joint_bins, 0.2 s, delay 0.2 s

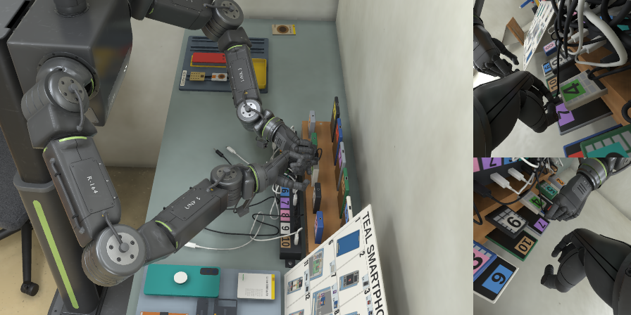R joints 42 52 -71 114 -34 -28 9, 571 -128 193, 98 -12 -13, 12 99 0, 9, tips 14 25 90, 14 55 92, 6 37 62, -8 33 55, -18 33 50. L joints 61 30 -101 94 -48 -40 40, 594 1 135, 98 3 -20, -6 99 -11, 0, tips 12 -34 89, 15 -49 92, 6 -38 53, -9 -36 47, -18 -35 43. Torso joints 791. Base. Camera 492 -991 1109, -7 70 -71, 99 11 0

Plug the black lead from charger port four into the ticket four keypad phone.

128 128 128 129 128 128 128 28 128 128 128 128 128 128 128 128 128 128 128 128 128 128 128 129 128 127 129 128 127 128 0 128 128 128 128 128 128 128 128 128 128 128 128 128 128 128 128 128 128 128
